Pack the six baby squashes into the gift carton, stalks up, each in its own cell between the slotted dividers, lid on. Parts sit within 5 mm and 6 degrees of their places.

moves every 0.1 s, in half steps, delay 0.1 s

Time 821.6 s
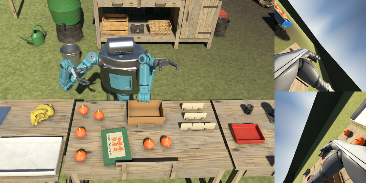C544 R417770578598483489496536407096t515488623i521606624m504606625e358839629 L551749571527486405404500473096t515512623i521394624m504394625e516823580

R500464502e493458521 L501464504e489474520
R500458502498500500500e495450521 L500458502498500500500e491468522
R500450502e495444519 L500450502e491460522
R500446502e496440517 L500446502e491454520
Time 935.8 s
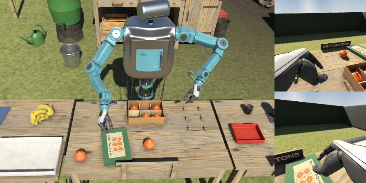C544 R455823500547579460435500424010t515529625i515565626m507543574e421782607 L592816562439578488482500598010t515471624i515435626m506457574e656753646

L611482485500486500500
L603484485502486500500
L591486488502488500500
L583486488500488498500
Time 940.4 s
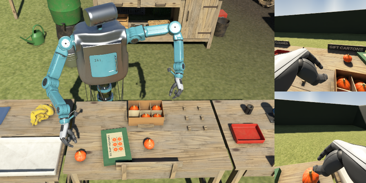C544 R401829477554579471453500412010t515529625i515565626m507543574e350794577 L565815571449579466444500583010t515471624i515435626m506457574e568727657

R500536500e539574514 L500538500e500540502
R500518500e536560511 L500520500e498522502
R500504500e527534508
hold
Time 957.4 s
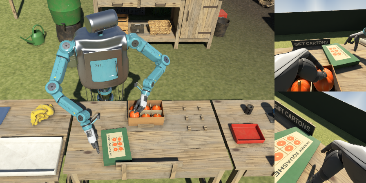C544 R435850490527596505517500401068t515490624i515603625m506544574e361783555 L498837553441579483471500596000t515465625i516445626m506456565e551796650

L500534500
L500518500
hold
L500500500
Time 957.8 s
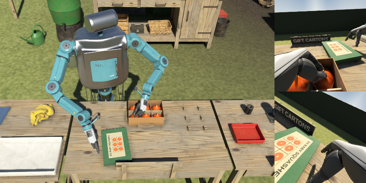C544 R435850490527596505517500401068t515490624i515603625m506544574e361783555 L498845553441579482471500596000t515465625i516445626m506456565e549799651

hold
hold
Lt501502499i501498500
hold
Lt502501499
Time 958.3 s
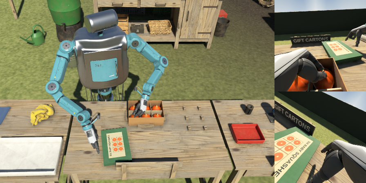C544 R435850490527596505517500401068t515490624i515603625m506544574e361783555 L498845553441579482471500596001t515466624i516444626m506456565e549799651

Lt502503500i501498500
L500500500t500505500i500498500
Lt498506501
Li501498500
Li501498500
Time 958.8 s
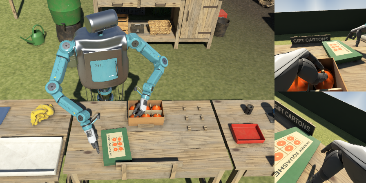C544 R435850490527596505517500401068t515490624i515603625m506544574e361783555 L498845553441579482471500596007t516470624i517442626m506456565e549799651

hold
Li501498500
Li501498500
hold
Li501498500
L500494500i497494499m500500506
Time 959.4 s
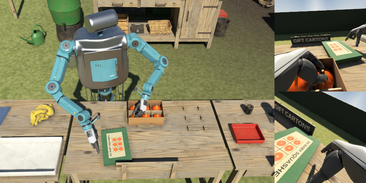C544 R435850490527596505517500401068t515490624i515603625m506544574e361783555 L498845553441579482471500596011t515473625i519439626m506456565e549799651

L502484502t501506499i497489499
L504466497t500512499i496484499m500500506
L505446493t501517500i498482500m500500502
L503440477502502498500t500519500i499482500m500501504
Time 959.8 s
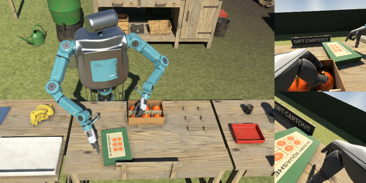C544 R435850490527596505517500401068t515490624i515603625m506544574e361783555 L498840552441579482471500596024t515480624i516426625m506456571e551797650

L501450453501504494500t500519500i499482500
L497466424501504492500t500519500i500484501
L491482400502506490500t500516499i500485499
L490494390504508487500
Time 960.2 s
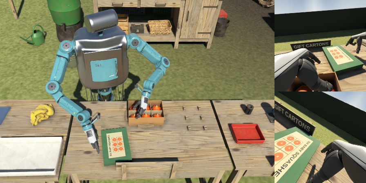C544 R435850491527596505517500401068t515490624i515603625m506544574e361783555 L499832544444581484473500596054t515500625i515406626m506457574e550797641

L489504388502506488500e459496389
L490520394502506488500e455494400
L492542404502506488500i500499500
L491560412502506488500
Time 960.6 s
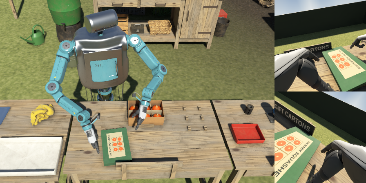C544 R435850490527596505517500401068t515490624i515603625m506544574e361783555 L497833521450586489478500598068t515510624i515397625m506457574e542797618

L492572418500506488500
L494568432500504488500
L497556450500502490500
L497536468499502494500
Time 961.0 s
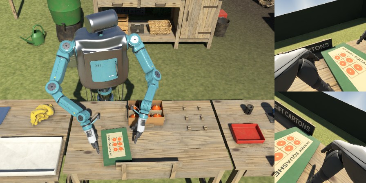C544 R435850490527596505517500401068t515490624i515603625m506544574e361783555 L495846504457590493483499599069t515510624i515396624m506457574e529796602

R500500500 L500518486
L501506496500500498500
hold
hold
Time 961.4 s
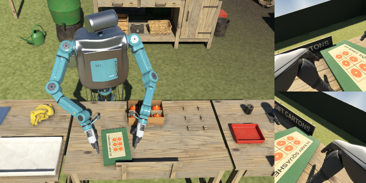C544 R435850490527596505517500401068t515490624i515603625m506544574e361783555 L495850500459591494484500599069t515510624i515396624m506457574e524795598

L500502500
hold
hold
R502508502 L496508501
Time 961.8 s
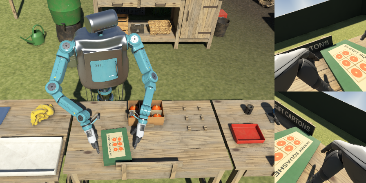C544 R435850490527596505517500401068t515490624i515603625m506544574e361783555 L495851500460591494484500599069t515510624i515396624m506457574e524795598

R504516501 L492516501
R509526503 L488528502
R513530504498500500500 L484534500
R513530504 L484532500
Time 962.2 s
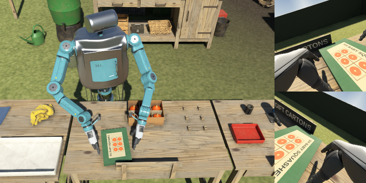C544 R436854491527596505517500401068t515490624i515603625m506544574e363785555 L493855500460591494484500599069t515510624i515396624m506457574e522795597

R513522504 L486522500
R514512502 L486512498
R514504502 L486504498
R514500502 L485500496
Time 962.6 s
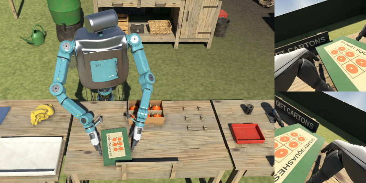C544 R439858491527596504517499401068t515490624i515603625m506544574e367788556 L490859500460591494484500599069t515510624i515396624m506457574e518796596

R512500502 L488500498500498500500
R508498501 L492498499
hold
R504492501t502500500 L496492501t502500500i501500500
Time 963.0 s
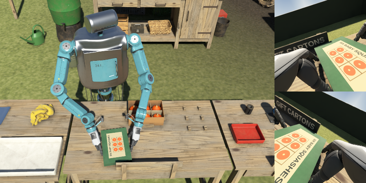C544 R440858492527596504517499401068t513490623i514603624m506544574e369788556 L489859500460591493483500599069t513510623i514396624m506457574e517797596

R502486502500498500500t503500500i502500500 L496486503t503500500
R499480504500492500500 L490482514500494500500i502500500
R495480505500486500500t504500500i502501500 L482482529500486500500t504499500
R491486507500476498500 L472488545500478500500
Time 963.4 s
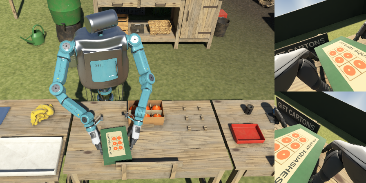C544 R439855492526596505521500402068t514490623i515603624m506544574e366786555 L487856503461592492478500598069t514510623i515396624m506457574e520799600

R487494510502470498500t504500500 L464494558500470500500
R486498512502466500500i502500500 L459498565498466502500i502501501
R488498512500466500500t504499500e484474490 L457498565498466502500t504499501e480546558
R490498514500466498500 L455498563500466500500t504499500e471540551
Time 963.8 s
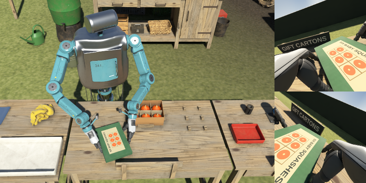C544 R436854494524596511539500408068t514491623i515604624m506544574e362783554 L481855513463591484460500592069t514510623i515396624m506457574e520807609

R490498514500466498500t504500500 L453498562500466500500t505499500
R492500513502466500500t505501500i502500501 L451500562498466502500t505498500
R494500515502464500500t505503500 L451500562498466502500t506496501
R497500519500464498500t505504501 L450498560500466500500i502501500
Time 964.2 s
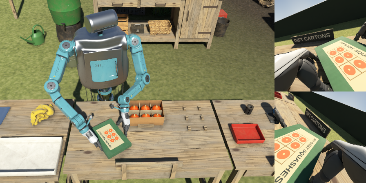C544 R433855496521596516560500420068t515491623i515604624m506544574e360780553 L473855526468591475440500580068t515509623i515396624m506457574e513815619

R497500521500466498500 L448498558500466500500t505496501
R497500521502466500500t505503501i502499501 L446498557500466500500e437516528
R501500522502466500500 L446498555500466500500i501502501
R502502524502466498500 L449500550498468500500t505497501
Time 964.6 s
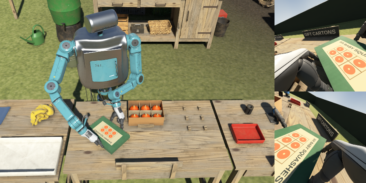C544 R432854500517596521577500437067t515492623i516604624m506544574e360782554 L463855538475592469423500563067t515508623i516396624m506457574e501820627

R502506524502470498500 L452504544498470500500i501503501e446504514
R503512520500478500500i501498501 L462508532500478500500e467500499
R504518514500486500500i501497501 L476514518500486500500i502503501e485498492
R503518510 L489514506i502504501e499498490
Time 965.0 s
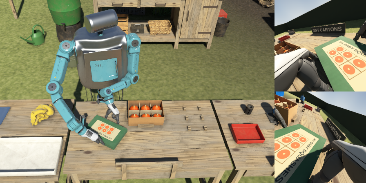C544 R431856503514596523587499452067t515493623i516604624m506544574e363784555 L455857546481592465413501548067t515508623i515396624m506457574e491821630

R503514506502498500500 L496510499t506498500i502506501e506496487
L497506496i501507502e510496486
Rt506502500 L499502496i501507502e510496488
R499502496i501497501 L505500505t506498501i501507502e512500498
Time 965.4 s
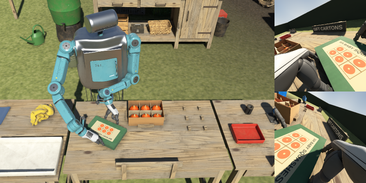C544 R431858503513596523588499453067t515492623i515604624m506544574e365785555 L454859547481592464412501547065t515508623i516399625m506457574e491820629

R494500489 L508498513t506497501i501508502
R494500489 L506500511i501506501
Ri499501500 L503500506t501499500i499495499
Rt496497501 Lt496504500i499491498
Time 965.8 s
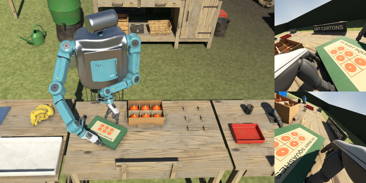C544 R430858501513596524588500453063t521494623i516601625m506544574e367785555 L455859549481591464412500547058t521505624i517407627m506457574e494821629

Rt495496500i499502499 Lt495505500i499490498
Rt495497500 Lt495504500
hold
R500498500t499500500 L502498500
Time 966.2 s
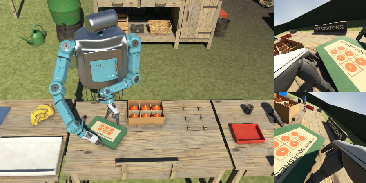C544 R430858501513596524588500453068t516491624i515603624m506544574e367785555 L455859549481591464412500547069t516510624i516396624m506457574e494821629

R499486496 L503488504
R497474494 L505474505
R491462497500506498500 L509462503500506500500
R486460502502512498500 L512460498500512500500
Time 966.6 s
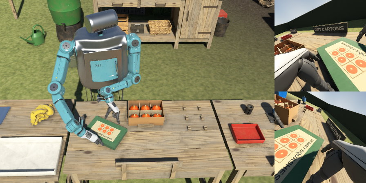C544 R430855501514596524588499453068t515490624i515603624m506544574e366784554 L456855549481591464412500547068t515510624i516396625m506457574e494821630

R482472515501522494500 L516472483500524498500
R480488529503532491500e420486520 L522488472501534496500
R478500540504536489500e419486526 L523496464501538496500
R478500540504538487500e429484527 L523498464501538496500
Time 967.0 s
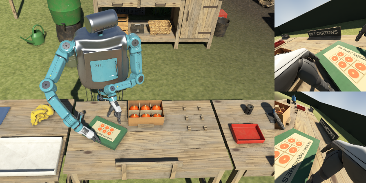C544 R426850505522595522578497438068t515490624i515603624m506544574e352781556 L460850546476592469422502563068t515510624i516396625m506457574e501820628

R478502540504538487500 L523500464502538498500
R478500542504538487500 L525500464502540498500e561476475
R480502543504538489500 L523500462499540496500e561474473
R482502543504538489500 L523500462499540496500
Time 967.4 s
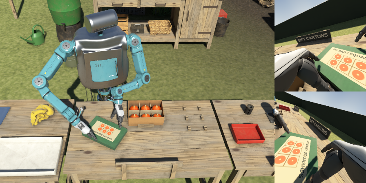C544 R422850513535592516558492419069t515490624i515603624m506544574e339778562 L464850539471593477443503582068t515510624i516396625m506457574e513816624

R480500539504538487500 L523500464502540498500
R478502540504540487500 L523500464502538498500
R478502540502540490500 L523500464501538496500
R479502537502538490500 L521502464501540496500
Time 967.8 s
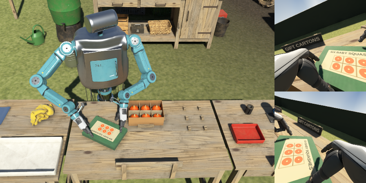C544 R418850521546588508533491406069t515490624i515603624m506544574e330786574 L469850531468594486468503595068t515510624i516396625m506457574e523810618

R479502537502538490500 L521500463502540498500
R480502539502538490500 L523500462502540498500
R480502541502538490500 L523500462501540496500
R480504541502538490500 L523500464499538496500
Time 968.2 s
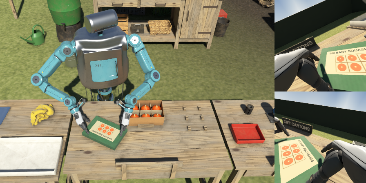C544 R414850529553585496506492401069t515490624i515603624m506544574e326794589 L473851524468595497497502600068t515510624i516396625m506457574e530802611

R480504541504538489500 L521500464502538498500
R480502541504538489500 L521500464502540498500
R482502541502538490500 L519498463501540496500
R482502541502538490500 L519500465501538496500
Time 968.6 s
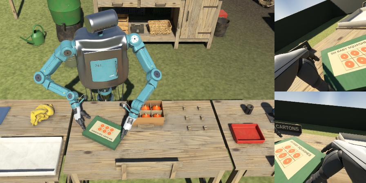C544 R410850537557581483478495403069t515490624i515603624m506544574e325800604 L478851517471596506525501597068t515510624i516396625m506457574e532793602

R484502539502536490500e513520561 L516498469500534498500
R485502535503530491500 L513500476500528498500
R491502522501520494500 L508500485500518498500
R496502511500510498500
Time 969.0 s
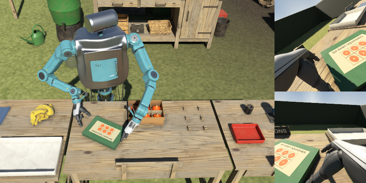C544 R406850544557577471456499410069t515490624i515603624m506544574e327805616 L482851511475596512545500589068t515510624i516396625m506457574e525788593

R499500504500504500500
R500500502
hold
hold
hold
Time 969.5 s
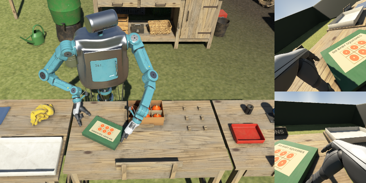C544 R406850545556577469453499412069t515490624i515603624m506544574e329806619 L482851511475596513547500588068t515510624i516396625m506457574e524788592

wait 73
R504508497 L500506500
R509518495500500498500 L498516502
R515528492 L494526503
R517532491 L495532505
